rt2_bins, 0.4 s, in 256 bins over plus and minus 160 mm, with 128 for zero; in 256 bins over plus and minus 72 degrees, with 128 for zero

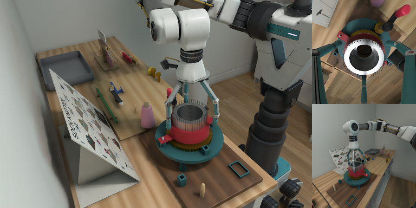R 476 -11 162, 0 1 -100, -100 0 0, 146, tips 0 -79 199, 69 40 200, -69 40 200. Base. Camera 863 452 648, -41 -70 -58, -85 53 -5

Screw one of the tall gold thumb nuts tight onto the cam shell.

0 128 128 154 128 128 128 42 128 128 128 128 128 128 128 128 128 128 128 128
